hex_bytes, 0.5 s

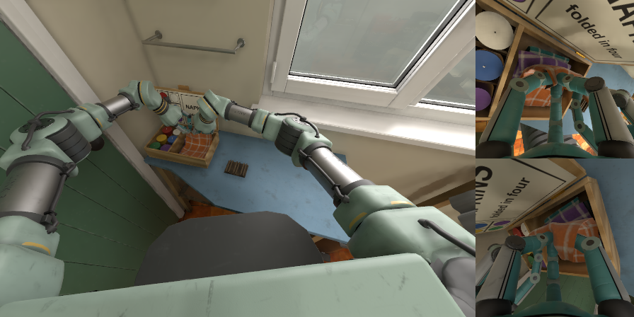R -167 497 551, -35 84 42, 19 50 -85, 1, tips 0 -9 144, 7 5 144, -8 1 143. L -230 498 567, 38 89 26, 60 -45 66, 3, tips 0 11 145, 8 -4 145, -9 -2 145. Base. Head -6 52. Camera 618, 0 79 62, 100 0 0

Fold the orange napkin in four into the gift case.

7597FA6D97B77B17EEFFF8008008008008008008008008007867F36C28447EF7CCFFF800800800800800800800800800800800800800800
